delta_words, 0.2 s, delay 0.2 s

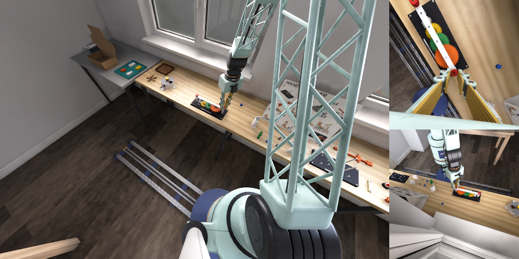R 216 704 655, 0 100 -1, 94 0 33, 22. Base. Camera 804, 0 84 54, 100 0 0

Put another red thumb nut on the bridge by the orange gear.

R away 1 cw 7 close 22 B500500500
